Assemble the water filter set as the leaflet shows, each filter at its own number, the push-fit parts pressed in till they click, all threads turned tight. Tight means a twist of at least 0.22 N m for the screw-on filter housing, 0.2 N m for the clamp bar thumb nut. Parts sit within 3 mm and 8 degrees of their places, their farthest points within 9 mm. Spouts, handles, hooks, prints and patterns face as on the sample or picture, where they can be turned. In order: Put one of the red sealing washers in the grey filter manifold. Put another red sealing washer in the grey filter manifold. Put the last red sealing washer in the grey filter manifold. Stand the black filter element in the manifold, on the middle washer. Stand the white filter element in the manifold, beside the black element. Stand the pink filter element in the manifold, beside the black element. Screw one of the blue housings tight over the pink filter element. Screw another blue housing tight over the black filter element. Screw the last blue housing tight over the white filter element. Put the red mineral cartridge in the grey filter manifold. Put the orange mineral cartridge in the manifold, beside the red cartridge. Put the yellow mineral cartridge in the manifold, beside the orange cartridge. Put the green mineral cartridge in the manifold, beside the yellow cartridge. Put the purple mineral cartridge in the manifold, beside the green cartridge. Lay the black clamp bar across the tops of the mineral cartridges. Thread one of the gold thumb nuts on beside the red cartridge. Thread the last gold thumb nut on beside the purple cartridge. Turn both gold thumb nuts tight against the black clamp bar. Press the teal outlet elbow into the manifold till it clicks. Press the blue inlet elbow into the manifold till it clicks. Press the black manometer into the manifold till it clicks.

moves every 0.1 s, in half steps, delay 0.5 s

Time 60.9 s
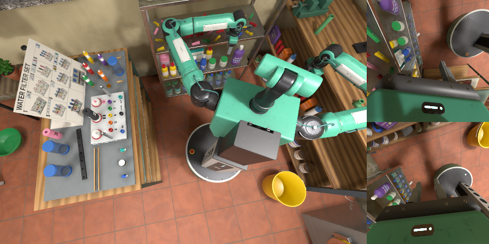C571 R687726396500600500510500400035e739669320 L578724453500600500488500401064e486673438

R499540499e500544503 L499540499e501544501
R499540499e500542503 L499540499e501542501
R499538499e500540503 L499538499e503542500
R499540499e500542503 L499540499e503544500
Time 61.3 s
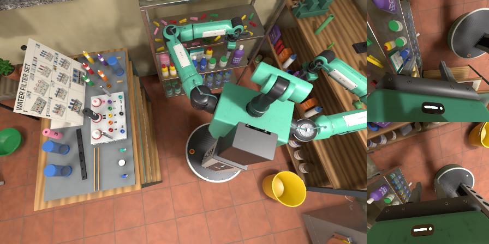C571 R687736396500600500510500400035e739679320 L578735453500600500487500401064e486683438

R499542499e500544503 L499542499e503546500
R499544499e500546503 L499544499e501546501
R499540499e500544503 L499542499e501544501
R499540499e500542503 L499540499e501544501
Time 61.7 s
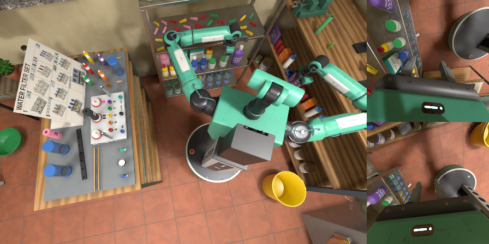C571 R687745396500600500509500400035e739689320 L578744453500600500487500401064e486693438

R499538499e500540503 L499538499e503542500
R499534499e500540503 L499534499e503540500
R499526499e500538503 L499528499e503538500
R499520499e500528503 L499520499e503528500
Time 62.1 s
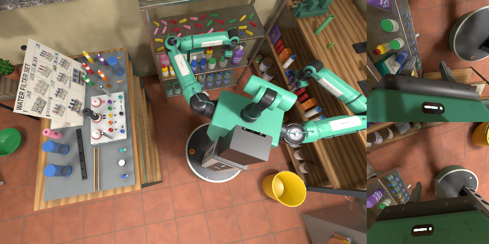C571 R687755396500600500510500400035e739698320 L578753453500600500487500401064e486702438

R499512499e500516503 L499512499e504518502
Le504506502
hold
hold
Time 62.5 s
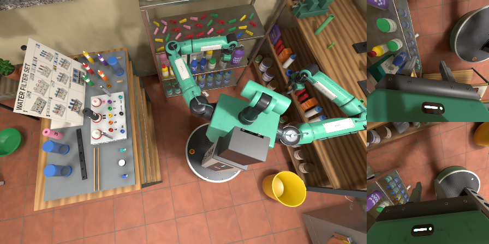C571 R687763396500600500510500400035e739707320 L578762453500600500487500401064e486711438

R499502499 L499502499
R499506499e500506503 L499506499e501508501
R499514499e500514503 L499514499e503516500
R499520499e500524503 L499522499e503524500
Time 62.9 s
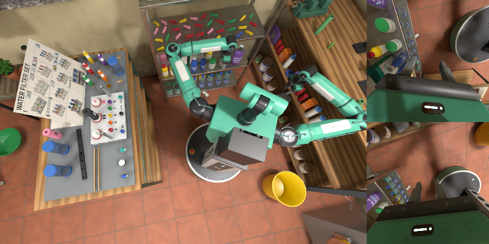C571 R687765396500600500510500400035e739711320 L578764453500600500488500401064e486715438

R499526499e500532503 L499528499e503532500
R499534499e500536503 L499532499e503536500
R499542499e500542503 L499540499e503544500
R500546500e500546503 L500546500e503548503
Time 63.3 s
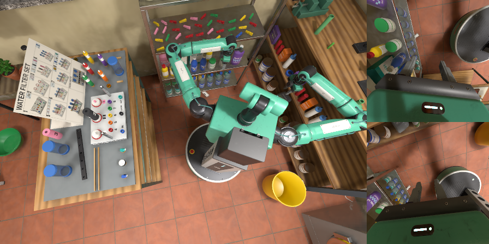C571 R687766396500600500510500400035e739711320 L578765453500600500487500401064e486715438

R500552500e500548503 L499554499e503550503
R499550499e500546503 L499550499e501546501
R499542499e500544503 L499542499e501544501
R499538499e500540503 L500538500e503542500
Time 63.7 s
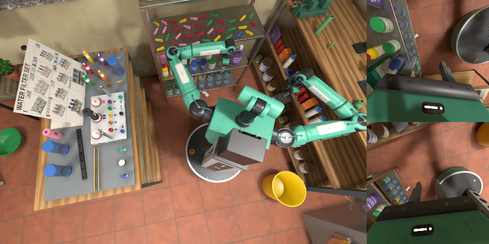C571 R687773396500600500510500400035e739718320 L578772453500600500487500401064e486722438

R499540499e500542503 L499540499e503544500
R499540499e500544503 L499540499e503544500
R499540499e500544503 L499540499e501544501
R499540499e500542503 L499540499e501542501
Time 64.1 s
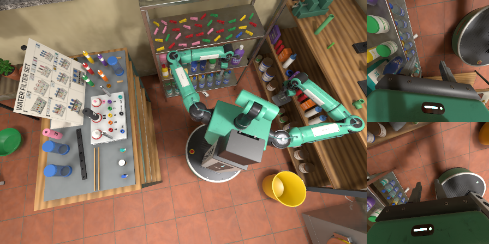C571 R687785396500600500510500400035e739728320 L578783453500600500487500401064e486732438

R500538500e500540503 L499538499e503540500
R500540500e500542503 L500540500e503542500
R499542499e500544503 L501544499e504546502
R499540499e500542503 L500542497e501544501
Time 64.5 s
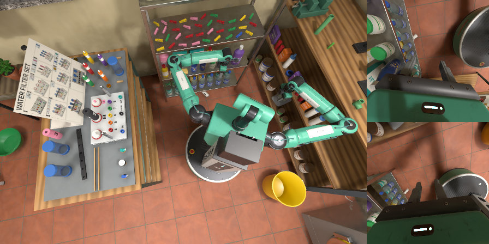C571 R687793396500600500510500400035e739737320 L578792453500600500487500401064e486741438

R500534497e500538503 L499534499e501538499
R499536499e499540501 L499536499e501540501
R499544499e500544503 L499544499e501546501
R500540500e500540503 L500540500e501542501
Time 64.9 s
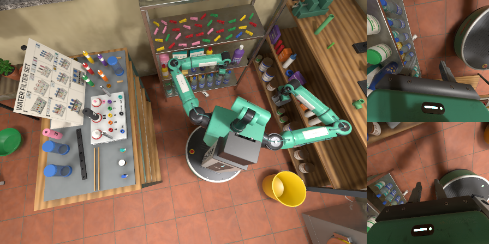C571 R687803396500600500510500400035e739746320 L578801453500600500488500401064e486750438

R500534500e500536503 L500532500e501538501
R499530499e500534503 L499530499e503536500
R499532499e499536501 L499534499e501536501
R499536499e500542503 L499538499e503542500
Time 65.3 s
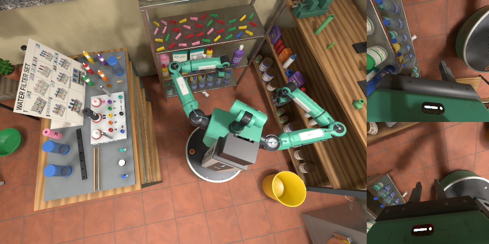C571 R687811396500600500510500400035e739755320 L578810453500600500487500401064e486759438

R500540500e500542503 L500540500e501542501
R500538500e500540503 L500538500e501540501
R499532499e500536503 L499532499e501534499
R499536499e499540501 L499536499e500540500
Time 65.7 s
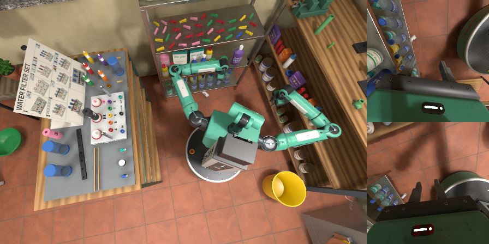C571 R687820396500600500510500400035e739765320 L578819453500600500487500401064e486769438

R499544499e500544503 L499544499e501546501
R500540500e500540503 L500540500e501542501
R500534500e499536501 L500534500e501538501
R499536499e499542501 L499538499e501542501
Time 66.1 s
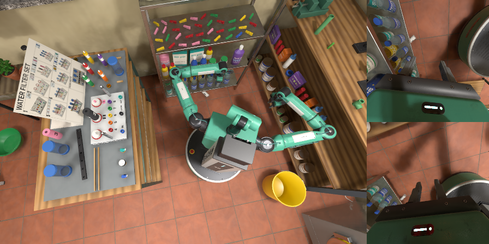C571 R687829396500600500509500400035e739774320 L578827453500600500487500401064e486778438

R499542499e500546503 L499542499e501546501
R499538499e500540503 L499538499e501540501
R500530500e499534501 L500530500e501534501
R500526500e499534501 L500526500e503534500
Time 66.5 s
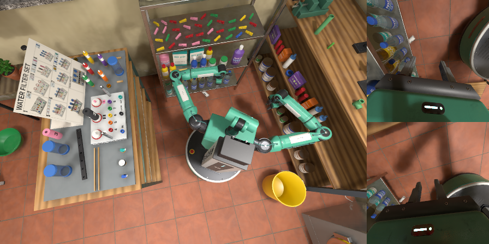C571 R687837396500600500510500400035e739780320 L578835453500600500488500401064e486784438

R500520500e499528501 L499520499e503528500
R499510499e500516503 L499510499e503516500
hold
hold
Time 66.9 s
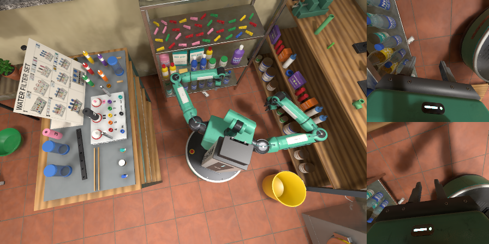C571 R687846396500600500510500400035e739791320 L578845453500600500488500401064e486795438

hold
hold
L500502500
L501508501500494497500
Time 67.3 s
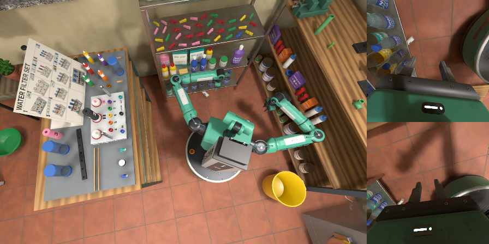C571 R687849396500600500510500400035e739794320 L578847453500600500488500401064e486798438

L503518503500486494500
L504530504499476490500
L505542509501470486500
L506546510502466485500
L508548512502466485500
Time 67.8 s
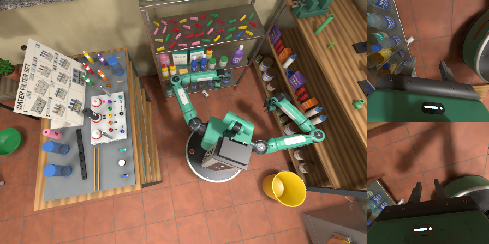C571 R687849396500600500510500400035e739794320 L578847453500600500487500401064e486799438

L508548512502466485500
L508548512505464485500
L508548512505464485500
L506550513507466486500
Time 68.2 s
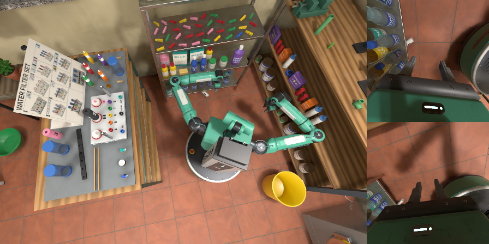C571 R687849396500600500510500400035e739794320 L579854454507600500504500400064e483803437

L506548513507466486500
L506548513509466486500e493520495
L505548514509466486500e496524496
L505546514511466488500e500528497
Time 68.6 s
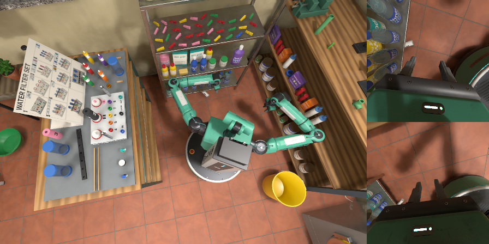C571 R687849396500600500510500400035e739794320 L581866457519598507533500406064e479811435

L503548513509466489500
L503550513511466488500
L503550516512464489500
L503548516513464491500
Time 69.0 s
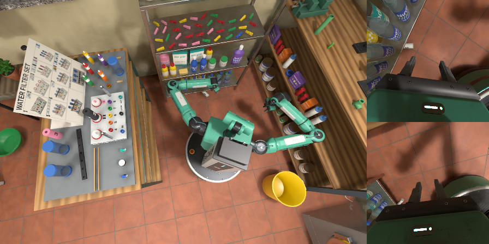C571 R687849396500600500510500400035e739795320 L583877461525595518556501417064e477816434

L503548516515464492500
L500548516515466492500
L500548516515466492500
L502548514513464494500
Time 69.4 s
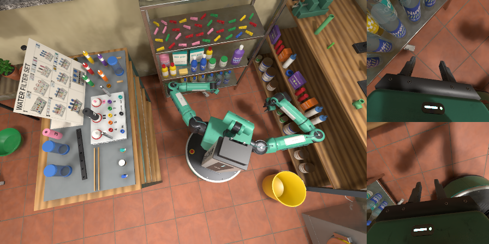C571 R687849396500600500510500400035e739795320 L583886463527591530574500432064e477821434

L499548514514464495500e535542504
L499548514516466497500
L499546514517466498500
L498548513516466500500
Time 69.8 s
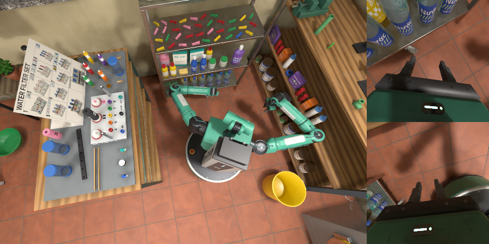C571 R687849396500600500510500400035e739795320 L584897467523586545589500454064e481830434

L498550513516464500500
L498548513516464500500e555540499
L498546513516466500500e565518510
L498548513515466502500e571508514
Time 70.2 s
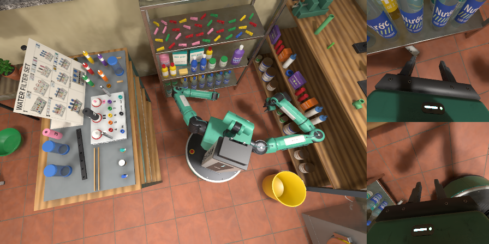C571 R687849396500600500510500400035e739795320 L584910471511579560598500482064e490843434

L496548511517466504500e575514509
L497548508515464505500e579518505
L497548508512464505500e585514502
L497548508514466507500e589512498
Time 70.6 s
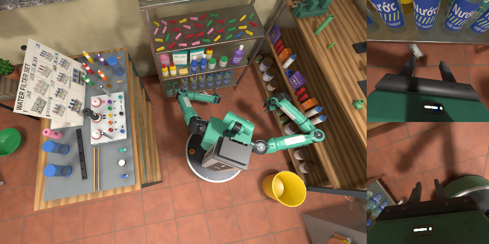C571 R687849396500600500510500400035e739795320 L584919473496573569600500506064e498850433

L497546508514466507500e594512494
L497548508514466507500e594516489
L497542508511470506500e586518483
L498534504508476506500e571520477
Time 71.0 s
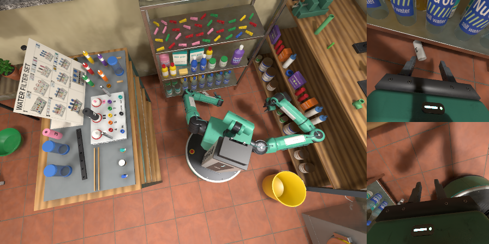C571 R687849396500600500510500400035e739795320 L583930476476564573595500531064e514853435

L500524503505482503500e549518480
L500516500504490502500
L499506499501496501500
L500500500
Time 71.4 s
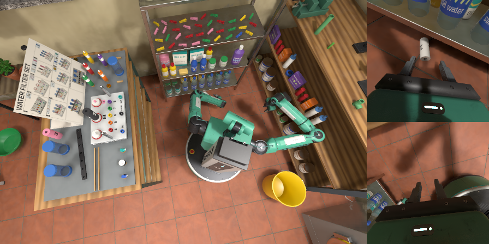C571 R687849396500600500510500400035e739795320 L583941478454555570584500555064e533856434

hold
hold
hold
hold
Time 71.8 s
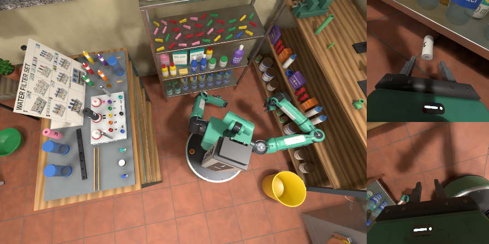C571 R687849396500600500510500400035e739795320 L582947479443550565575499566064e544859430

hold
L500498503
hold
hold
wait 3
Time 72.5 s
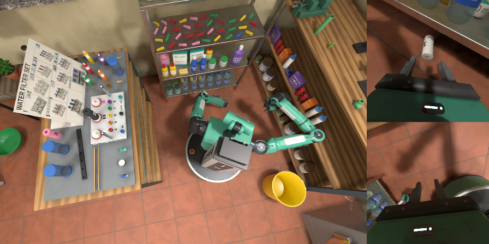C571 R687849396500600500510500400035e739795320 L583947479442550565575500566064e545860430

hold
L485510513
L473522527
L470526532
L473522529
L473520529
L474520528
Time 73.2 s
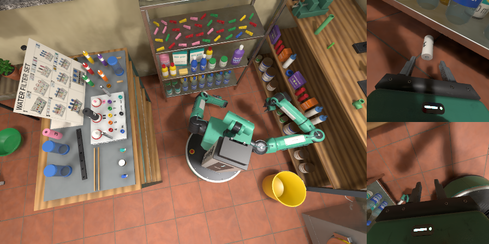C571 R687849396500600500510500400035e739795320 L581948480442549565575500566064e544860430

L477518526
L483514520
L489508512
hold
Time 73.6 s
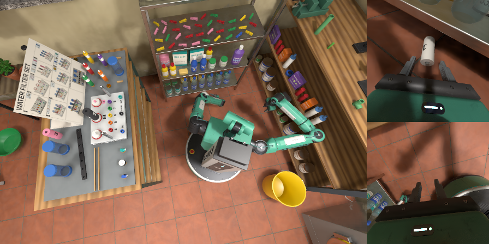C571 R687849396500600500510500400035e739795320 L576953486442549565575500566064e544862429

hold
L500498500500500500470
hold
hold
